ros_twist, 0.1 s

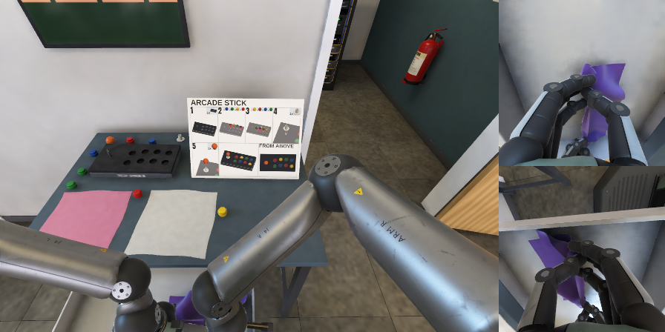R 276 45 754, 14 1 -99, -99 1 -14, 0, tips 0 -1 141, 23 -10 140, 0 8 148, -23 -11 141. L 272 206 755, 13 0 -99, 99 -2 13, 0, tips 0 7 144, 23 10 140, 0 -9 148, -23 4 144. Base. Head 0 45. Camera 136 2 1495, 71 0 -71, 0 -100 0

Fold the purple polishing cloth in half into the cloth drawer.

right_twist: {linear: {x: -0.062, y: 0.002, z: -0.031}, angular: {x: 0.00, y: -0.06, z: -0.01}}
right_gripper: {position: 0.000}
right_thumb: {thumb_x: 0.000, thumb_y: 0.000, thumb_z: 0.000}
right_index: {index_x: 0.000, index_y: 0.000, index_z: 0.000}
right_middle: {middle_x: 0.000, middle_y: 0.000, middle_z: 0.000}
right_ring: {ring_x: 0.000, ring_y: 0.000, ring_z: 0.000}
left_twist: {linear: {x: -0.061, y: -0.001, z: -0.035}, angular: {x: 0.00, y: -0.08, z: 0.00}}
left_gripper: {position: 0.000}
left_thumb: {thumb_x: 0.000, thumb_y: 0.000, thumb_z: 0.000}
left_index: {index_x: 0.000, index_y: 0.000, index_z: 0.000}
left_middle: {middle_x: 0.000, middle_y: 0.000, middle_z: 0.000}
left_ring: {ring_x: 0.000, ring_y: 0.000, ring_z: 0.000}
cmd_vel: {linear: {x: 0.000, y: 0.000}, angular: {z: 0.00}}
head: {pan: 0.00, tilt: 0.00}
